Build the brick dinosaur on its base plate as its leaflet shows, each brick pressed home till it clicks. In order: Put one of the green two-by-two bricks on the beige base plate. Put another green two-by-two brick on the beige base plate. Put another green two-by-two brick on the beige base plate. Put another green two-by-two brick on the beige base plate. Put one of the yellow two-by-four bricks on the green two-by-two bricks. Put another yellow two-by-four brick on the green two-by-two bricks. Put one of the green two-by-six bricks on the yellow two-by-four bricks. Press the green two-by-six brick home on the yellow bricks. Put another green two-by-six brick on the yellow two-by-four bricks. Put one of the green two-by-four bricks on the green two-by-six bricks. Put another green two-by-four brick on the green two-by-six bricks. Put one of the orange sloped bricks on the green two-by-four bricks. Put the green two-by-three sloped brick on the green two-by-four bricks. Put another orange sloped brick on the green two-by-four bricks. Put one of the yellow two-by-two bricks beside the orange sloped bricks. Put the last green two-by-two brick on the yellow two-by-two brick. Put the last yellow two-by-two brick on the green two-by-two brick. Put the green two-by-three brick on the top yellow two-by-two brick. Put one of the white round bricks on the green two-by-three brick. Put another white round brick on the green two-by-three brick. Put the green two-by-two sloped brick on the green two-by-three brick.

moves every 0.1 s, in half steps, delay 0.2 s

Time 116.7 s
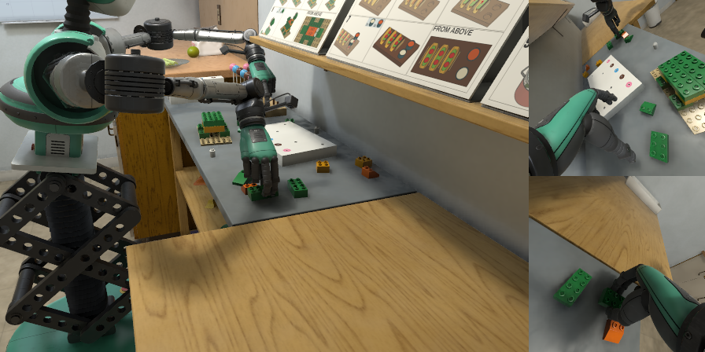C523 R497600471500600500524500403028t515522624i524565625m506566625r490540566l478539559e443534429 L494589608500600500467500595096t515512623i524394624m506393625r490460566l478461560e408535647

R459470610500452500500i497479492r500500497
R457484618500448500500r500500497l501500498e537470543
R455492619501448502500r500500497l500500498e541468552
R455492619501446502500m500483492r500500497l500500498e541466559
R454490620501446502500
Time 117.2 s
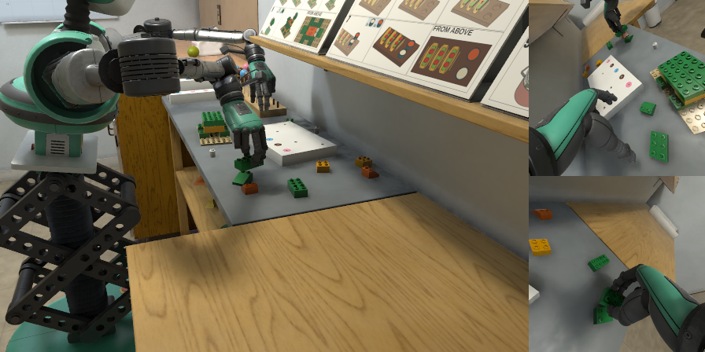C523 R488591495500600500556499417025t515525624i524565625m506566625r490540562l479539556e448528435 L494589608500600500467500595096t515512623i524394624m506393625r490460566l478461560e408535647

R455486622502446499500t505537484r500501497l500501498
R454486620503448501500
R454486620501448502500
R455486619501446502500r499501498l500501498e524472585
R455486619501446502500
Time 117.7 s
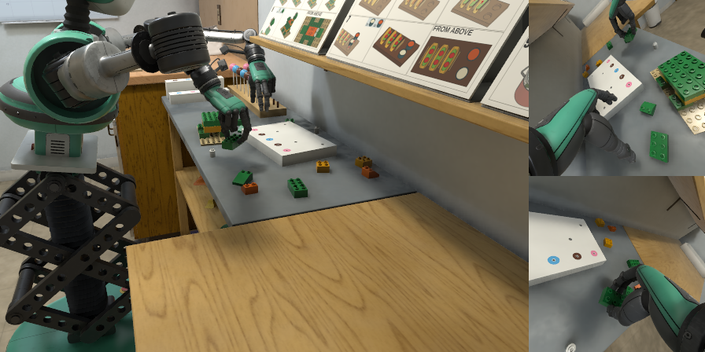C523 R478588522501600500585499448025t515525624i524565625m507566625r490541558l479540553e458521453 L494589608500600500467500595096t515512623i524394624m506393625r490460566l478461560e408535647

R456484621503446501500
R455484622503446501500t506537484r500502499l500501499
R456484621503448501500
R456486616501448502500
R461488601503454501500
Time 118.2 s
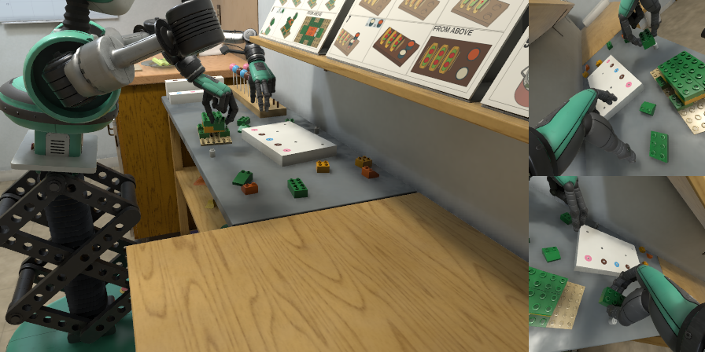C523 R465584555500600499600500496025t515525624i524565625m507566625r490542556l478542551e463516475 L494589608500600500467500595096t515512623i524394624m506393625r490460566l478461560e408535647

R469492584502462499500
R480500558502474499500
R488506536503484501500
R495512518
R499512506
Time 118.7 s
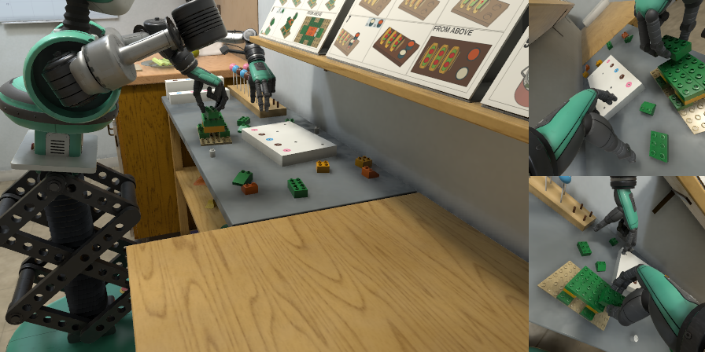C523 R458583577501600499596500529025t516525624i524565626m507566625r490543556l478542551e464516492 L494589608500600500467500595096t515512623i524394624m506393625r490460566l478461560e408535647

R501508502
R500502500
hold
hold
hold
hold
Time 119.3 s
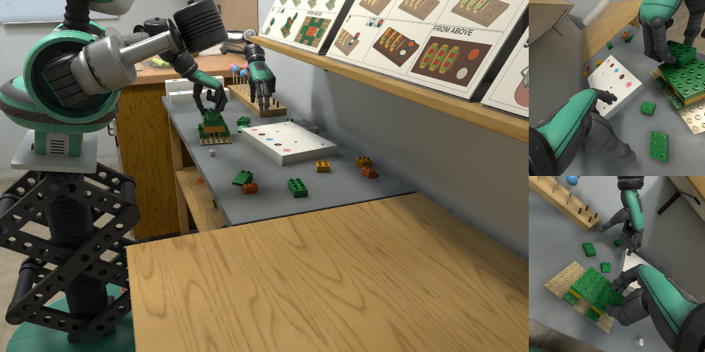C523 R457585578500600500595500530025t516525624i524565626m507566625r490543556l478542551e464517493 L494589608500600500467500595096t515512623i524394624m506393625r490460566l478461560e408535647

hold
R502488503499504498500
R503480508499512498500
R503482512498518497500
R504494514498520497500
R505504511498516497500
R504510509499512498500
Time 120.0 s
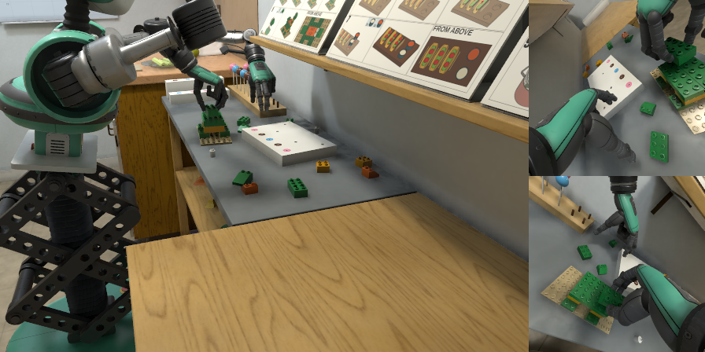C523 R458582580502600499598499522025t516525624i524565626m507566625r490543556l478542551e463516496 L494589608500600500467500595096t515512623i524394624m506393625r490460566l478461560e408535647

R500512504
R501510502502504499500
hold
hold
hold
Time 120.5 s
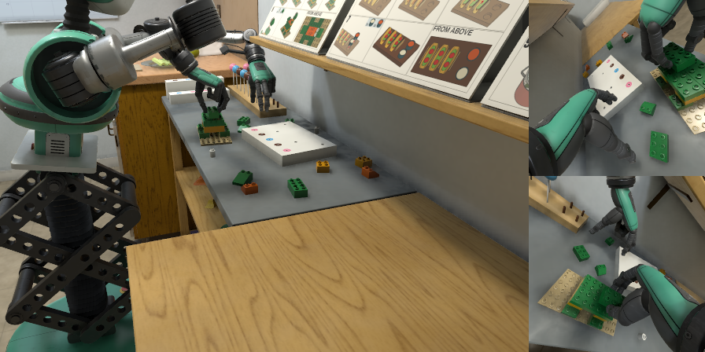C523 R459585582503600499599497514025t516525624i524565626m507566625r490543556l478542551e462516501 L494589608500600500467500595096t515512623i524394624m506393625r490460566l478461560e408535647

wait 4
R499504498500502500500
R498506497
R500508496499502503500
R502506496
R503504498
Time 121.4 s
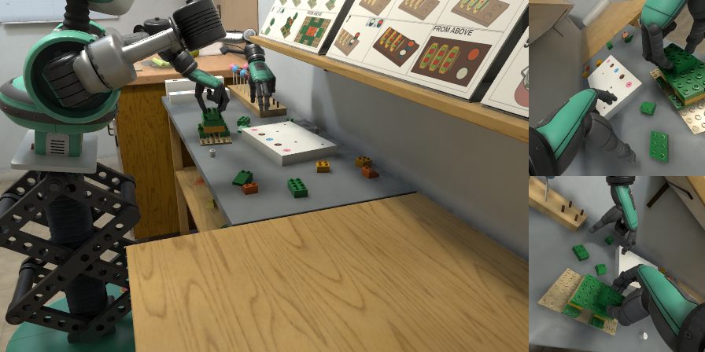C523 R458585581503600499599497513025t516525624i524565626m507566625r490543556l478542551e462517502 L494589608500600500467500595096t515512623i524394624m506393625r490460566l478461560e408535647

R503504498
R503506498
R503508498
R502508499
R500508500
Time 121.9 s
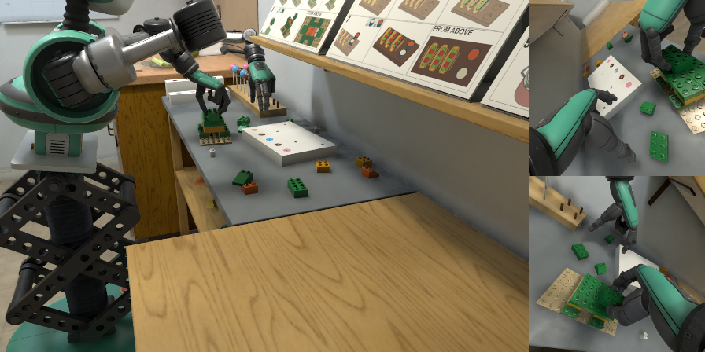C523 R459586581502600499599498513025t516525624i524565625m507566624r490543556l478542551e463517501 L494589608500600500467500595096t515512623i524394624m506393625r490460566l478461560e408535647

R498510501
R498514501
R498520501
R499526498
R499526498
R499528498t504538484
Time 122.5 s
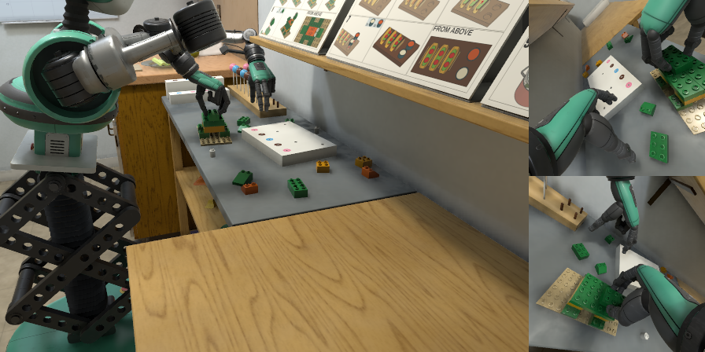C523 R459587581502600499599498513025t516525624i524565625m507566624r490543556l478542551e463518501 L494589608500600500467500595096t515512623i524394624m506393625r490460566l478461560e408535647

R499530498
hold
hold
R499518498t502520494i498490497m499492497
R499510498t501500500i500499500m500499500
R499504498t500499500i500501500m500501500
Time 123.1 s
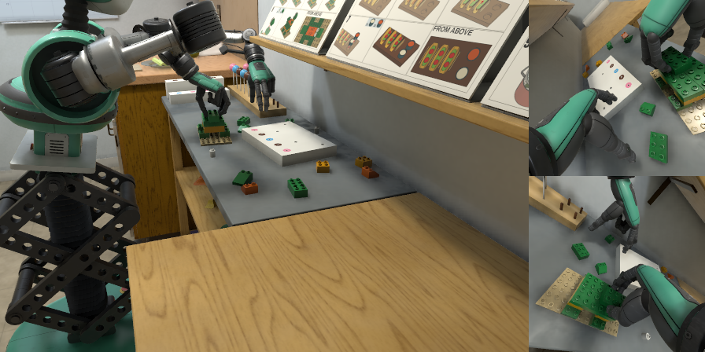C523 R459588581502600500599498512025t515525624i524564625m507566624r490543556l478542551e463518501 L494589608500600500467500595096t515512623i524394624m506393625r490460566l478461560e408535647

R497500499t500499500i500501500m500501500
R497498499t500499500i500502500m500502500
R497494499t500498500i500502500m500502500
R501474497t500493500i500510500m500510501r500498504l500499503e494482494
R505454490t500490500i500513500m500513501
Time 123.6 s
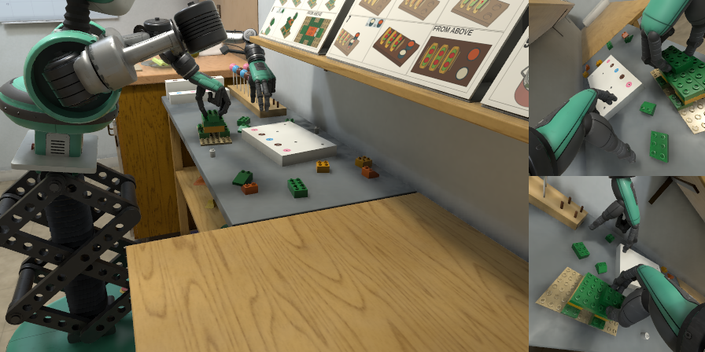C523 R459587581502600499599499513031t515522624i524567625m507568624r490543556l478542551e463518501 L494589608500600500467500595096t515512623i524394624m506393625r490460566l478461560e408535647

R527458454t500493500r500498507l501498506
R548480412i499505500m500504501l501499503
R564502385500498500500r500500503
R565514380r500500502l500500502
R563520381r500500502
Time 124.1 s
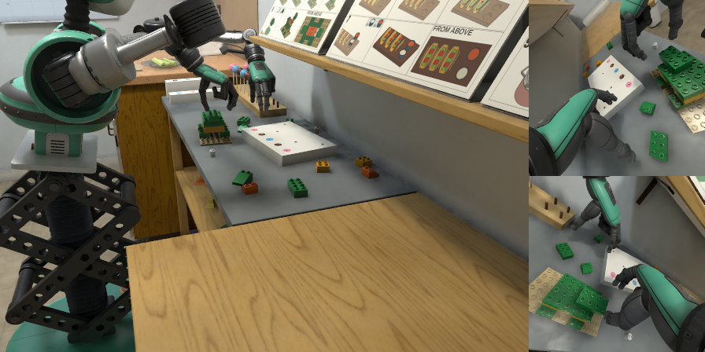C523 R465580569502600499599498513052t515513624i524580626m507581625r490541563l479540556e463514490 L494589608500600500467500595096t515512623i524394624m506393625r490460566l478461560e408535647

R563520383498498501500t500500501r500500502
R563520383r500500502l500500502
R563520381e449534376
R563520381500500500500
R565520382500498500500l501499501
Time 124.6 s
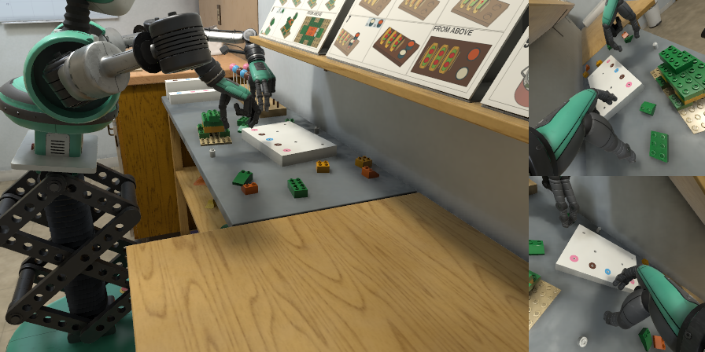C523 R482585539501600499599499515052t515513625i523580626m507580626r490541565l478540559e459521454 L494589608500600500467500595096t515512623i524394624m506393625r490460566l478461560e408535647

R563522383
R563520383
R565520382
R563520381498498501500
R563520383
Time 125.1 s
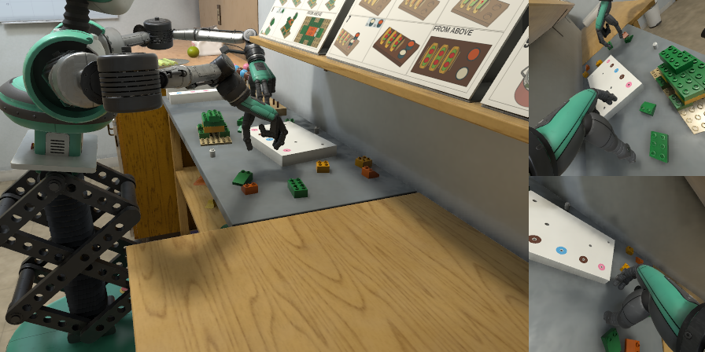C523 R498591509501600500599500516052t515513625i523580626m507580626r490541566l479539560e441533428 L494589608500600500467500595096t515512623i524394624m506393625r490460566l478461560e408535647

R560518390
R549514409
R536512430
R525510453
R517508470500500500500
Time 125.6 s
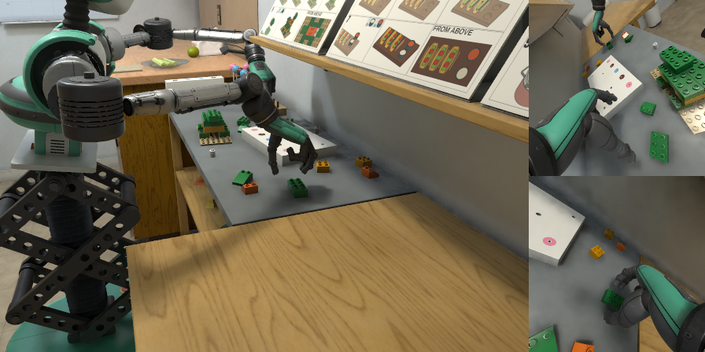C523 R512595482500600500599500517052t515513625i523580626m507580626r490541566l479539560e428541419 L494589608500600500467500595096t515512623i524394624m506393625r490460566l478461560e408535647

R507504486
hold
hold
hold
hold
R503514501t500503500i500497500m499497500
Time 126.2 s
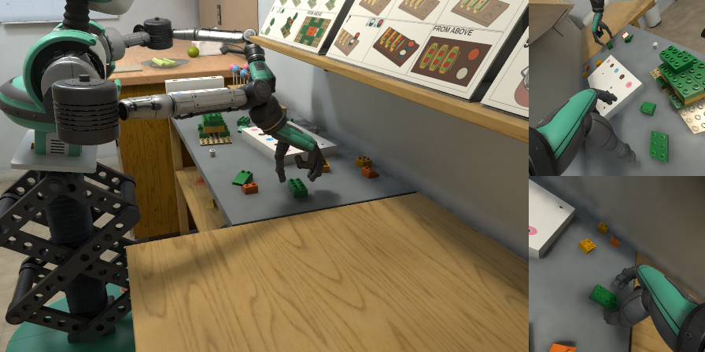C523 R515597476500600500599500517052t515513625i523580626m507580626r490541566l479539560e426542418 L494589608500600500467500595096t515512623i524394624m506393625r490460566l478461560e408535647

R504528500t500505500i500495500m499494500
R502532499i500495500
R500524500t500505500i500495500m500494500
R500512500t500505500i500494500m500494500
R500504500t500505500i500494500m500494500
Rt500505500i500494500m500494500
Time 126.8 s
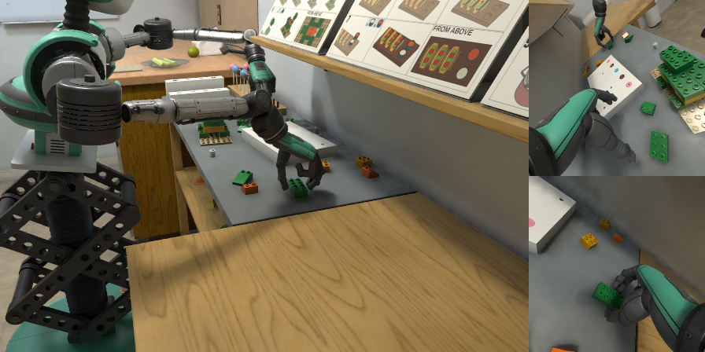C523 R515602476500600499599501517042t515518625i523575626m506574626r490541566l479539560e427542418 L494589608500600500467500595096t515512623i524394624m506393625r490460566l478461560e408535647

Rt499505500i500494500m500494500
Rt499505500i500494500m500494500
R498496501t500502499i500499499m500498499
R495482510t501517496i499493498m500493497r500500499l500500499
R487466525t503532489i498487495m500487493r500500497l500500497
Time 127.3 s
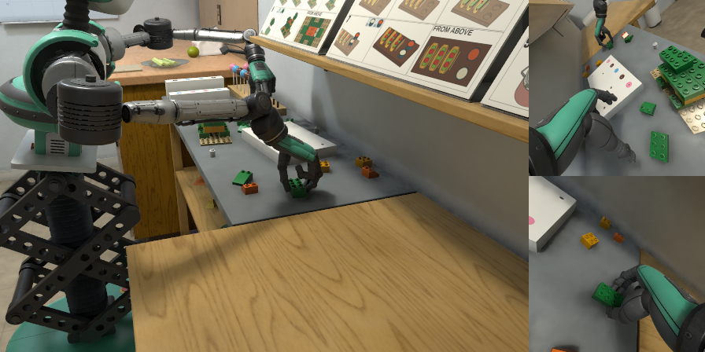C523 R516603476500600499599500517029t515523625i524567626m506566626r490541566l479539560e427542418 L494589608500600500467500595096t515512623i524394624m506393625r490460566l478461560e408535647

R470462560t505541483i498481493m499481491l501500497
R452468592t504539483r500500497
R441474612500498500500i498480493m499481491r500500497l501501497e541474523 Le498500501
R440476614e551466531
R440474614r500500497e559460540
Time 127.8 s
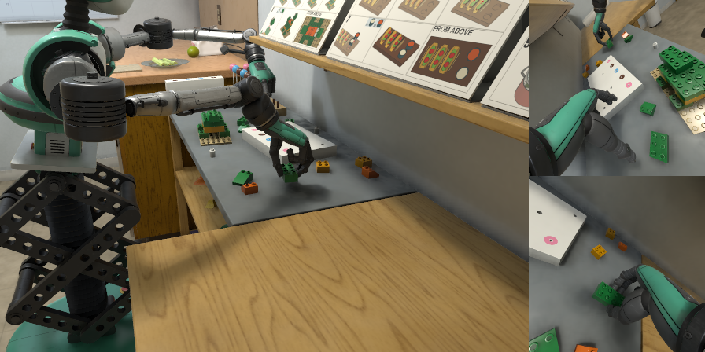C523 R510596487500600500599500517025t515526624i524566625m506566625r490540563l479539557e430540420 L494589608500600500467500595096t515512623i524394624m506393625r490460566l478461560e408535647

R439476616r500500497l500500498e567458552
R439474616e569452567
R439474616t505538483m499480491r500501497l500500498
R440474614502500499500
R440476614
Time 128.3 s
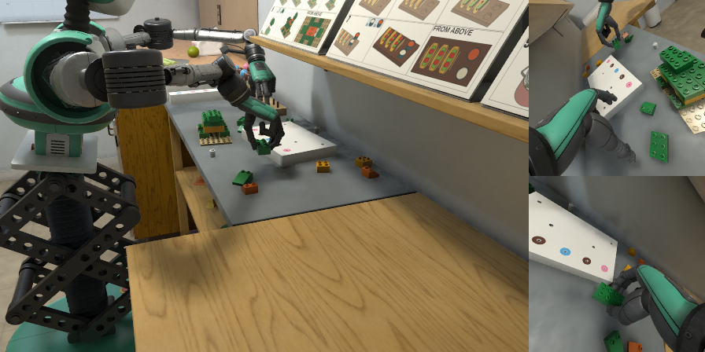C523 R495590517500600499598500518025t515526624i525566625m507566625r490540559l479540553e445530432 L494589608500600500467500595096t515512623i524394624m506393625r490460566l478461560e408535647

R440476614r499501499l500501499e554456610
R439474616501498502500e544454619
R439472616
R439472616t505538484r500501499l500501499
R440476614
